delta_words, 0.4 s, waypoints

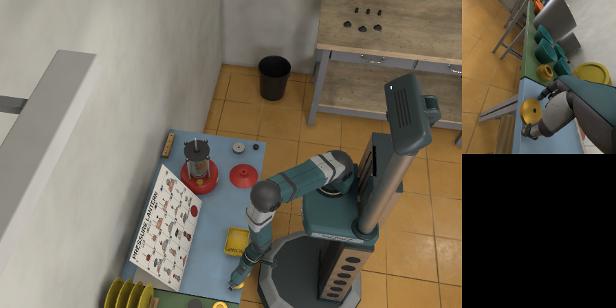R 21 1746 619, -12 99 11, -67 0 -74, 43, tips 15 7 125, 15 86 126, 7 44 71. Base. Camera 1763, 0 81 58, 100 0 0

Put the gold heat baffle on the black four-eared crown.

R down 1 away 1 tipnear 6 cw 10 tipright 3 open 1t500500500i500501500m500500503 B500500500
